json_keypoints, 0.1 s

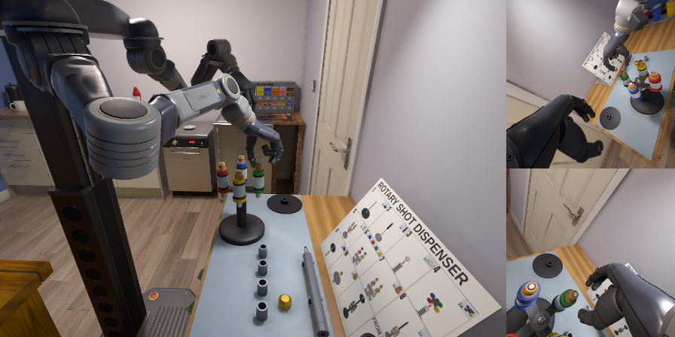R 491 -55 277, 2 1 -100, 91 41 3, 43, tips 16 18 125, 24 76 126, 7 75 125, -10 40 66, -21 39 60. L 411 202 373, 0 0 -100, -83 56 0, 44, tips 15 -17 124, 24 -76 125, 6 -76 125, -10 -40 66, -22 -39 59. Base. Camera 485 -734 565, -3 91 -42, 100 4 0
{"right": {"points": [488.0, -56.6, 397.3, 462.4, -68.1, 276.5, 519.5, -42.3, 278.2], "thumb": [15.5, 17.9, 124.7], "index": [24.1, 75.8, 125.6], "middle": [6.7, 75.5, 125.1], "ring": [-10.1, 40.1, 65.9], "little": [-21.3, 38.8, 59.5]}, "left": {"points": [411.0, 201.8, 493.3, 385.3, 219.6, 373.2, 437.7, 183.7, 373.5], "thumb": [15.2, -17.4, 124.3], "index": [24.0, -76.1, 125.4], "middle": [5.9, -75.9, 125.1], "ring": [-9.6, -39.9, 65.7], "little": [-21.6, -39.2, 59.1]}, "base": [0.0, 0.0, 0.000]}

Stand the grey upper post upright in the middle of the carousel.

{"right": {"points": [514.2, -93.2, 372.8, 487.0, -102.5, 252.1, 546.5, -81.9, 253.6], "thumb": [15.6, 17.4, 124.7], "index": [24.1, 75.9, 125.6], "middle": [6.7, 75.4, 125.1], "ring": [-10.2, 40.8, 65.2], "little": [-21.5, 39.5, 58.7]}, "left": {"points": [410.8, 202.0, 492.9, 385.1, 219.7, 372.8, 437.6, 183.8, 373.1], "thumb": [15.3, -17.5, 124.3], "index": [24.0, -76.2, 125.3], "middle": [5.8, -75.9, 125.0], "ring": [-9.6, -39.9, 65.9], "little": [-21.1, -39.0, 58.3]}, "base": [0.1, 0.1, 0.000]}
